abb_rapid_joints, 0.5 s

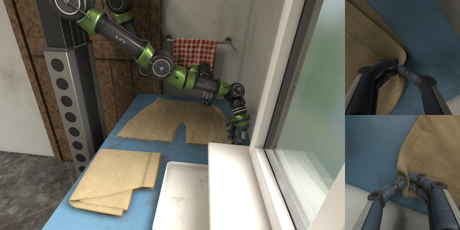R joints -11 48 27 -41 -63 -99, 736 -153 17, 0 1 -100, -58 81 0, 0, tips 0 0 143, 12 18 145, -12 16 146. L joints -2 15 82 -28 -68 -133, 615 252 18, 0 0 -100, 76 65 0, 0, tips 0 -3 141, 12 -17 145, -12 -14 146. Torso joints 608. Base. Camera 547 -990 597, -12 87 -48, 99 15 2
T_ROB_R: MoveAbsJ [-11.4,47.9,27.4,-40.8,-63.0,-98.8], vmax, fine, tool0;
T_ROB_R: g_MoveTo 0.0;
T_ROB_R: Set_thumb [0.0,-0.2,142.9];
T_ROB_R: Set_index [11.5,17.6,145.0];
T_ROB_R: Set_middle [-11.5,15.6,146.0];
T_ROB_L: MoveAbsJ [-1.9,15.3,81.7,-28.2,-67.8,-133.2], vmax, fine, tool0;
T_ROB_L: g_MoveTo 0.0;
T_ROB_L: Set_thumb [0.0,-2.9,141.1];
T_ROB_L: Set_index [11.5,-16.5,144.5];
T_ROB_L: Set_middle [-11.5,-14.1,146.1];
Set_torso [607.9];
Set_base [0.0,0.0,0.0];

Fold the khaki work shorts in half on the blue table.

T_ROB_R: MoveAbsJ [-11.7,47.4,27.9,-40.9,-63.4,-98.7], vmax, fine, tool0;
T_ROB_R: Set_thumb [0.0,24.0,125.0];
T_ROB_R: Set_index [11.5,-4.0,135.9];
T_ROB_R: Set_middle [-11.5,-10.6,134.1];
T_ROB_L: MoveAbsJ [-2.2,14.8,82.1,-28.5,-68.1,-133.0], vmax, fine, tool0;
T_ROB_L: Set_thumb [0.0,-24.1,125.6];
T_ROB_L: Set_index [11.5,2.5,136.7];
T_ROB_L: Set_middle [-11.5,10.9,134.0];
